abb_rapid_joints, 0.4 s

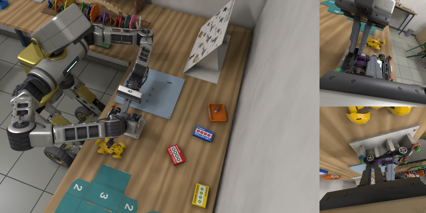R joints 124 42 -125 91 -26 60 -69, 470 -105 76, -5 66 -75, -100 -8 -1, 11. L joints 83 31 -77 106 106 -42 -16, 419 -87 68, 3 -87 -50, -99 -8 8, 0. Torso joints 174. Base. Camera 784 -617 1034, -20 54 -82, 91 41 5
T_ROB_R: MoveAbsJ [124.4,42.2,-124.5,91.2,-26.3,60.0,-69.0], vmax, fine, tool0;
T_ROB_R: g_MoveTo 10.6;
T_ROB_L: MoveAbsJ [83.3,31.2,-77.5,105.5,105.7,-42.5,-15.9], vmax, fine, tool0;
T_ROB_L: g_MoveTo 0.0;
Set_torso [174.3];
Set_base [0.0,0.0,0.0];

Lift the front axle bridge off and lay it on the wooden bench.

T_ROB_R: MoveAbsJ [125.9,41.8,-123.2,89.3,-25.5,62.9,-67.7], vmax, fine, tool0;
T_ROB_R: g_MoveTo 0.0;
T_ROB_L: MoveAbsJ [82.8,30.6,-78.9,104.8,105.3,-43.7,-15.9], vmax, fine, tool0;
Set_torso [173.4];
Set_base [-0.2,0.0,0.0];
